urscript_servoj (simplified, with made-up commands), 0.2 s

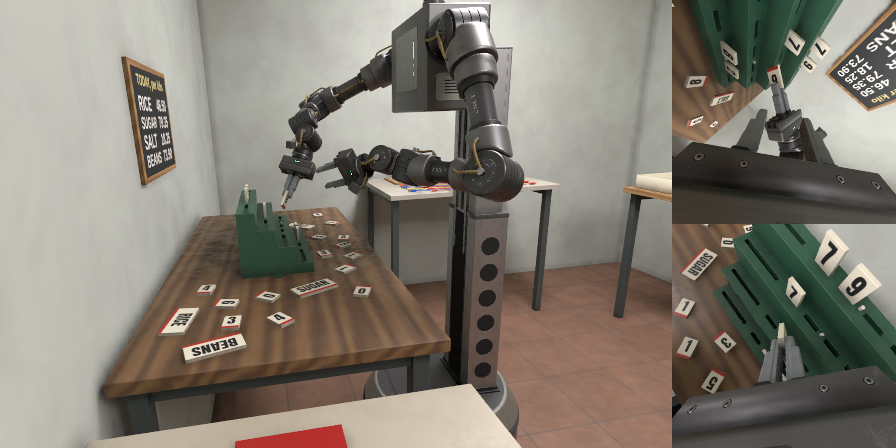R joints 64 27 -95 105 -37 -38 -108, 515 -29 183, 40 46 -79, 90 -38 23, 7. L joints -3 35 -52 129 12 -28 -48, 402 71 243, 73 -62 -27, 46 16 87, 46. Torso joints 920. Base. Camera 520 1291 419, -11 -96 -25, -99 13 -4
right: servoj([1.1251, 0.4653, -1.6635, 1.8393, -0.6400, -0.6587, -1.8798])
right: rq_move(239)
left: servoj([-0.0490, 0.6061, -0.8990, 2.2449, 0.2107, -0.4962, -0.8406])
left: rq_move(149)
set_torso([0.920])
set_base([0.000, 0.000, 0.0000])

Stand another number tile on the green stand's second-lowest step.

right: servoj([1.2247, 0.3165, -1.7211, 1.7202, -0.9039, -0.6186, -1.8457])
right: rq_move(255)
left: servoj([-0.0498, 0.6069, -0.8988, 2.2455, 0.2107, -0.4952, -0.8406])
